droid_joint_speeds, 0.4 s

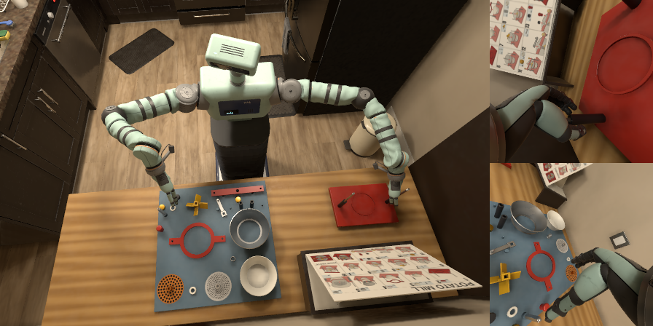R joints 89 88 -52 108 119 -91 45, 508 -289 286, 3 -14 -99, 91 42 -4, 81, tips 13 -10 103, 18 89 104, 3 90 105. L joints 62 94 -71 67 115 -35 -28, 548 647 92, 13 41 -90, -96 27 -2, 30, tips 12 -18 104, 18 -60 105, 3 -61 105. Torso joints 226. Base. Camera 847 -25 1207, -43 3 -90, 8 100 -1

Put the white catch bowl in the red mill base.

[0.00, 0.00, 0.00, 0.00, 0.00, 0.00, 0.00, 0.00, 0.000, 0.000, 0.000, 0.000, 0.000, 0.000, 0.000, 0.000, 0.000, 0.14, 0.16, 0.03, 0.22, -0.12, -0.19, 0.28, 0.62, 0.000, 0.000, 0.000, 0.000, 0.000, 0.000, 0.000, 0.000, 0.000, 0.000, 0.000, 0.000, 0.000]
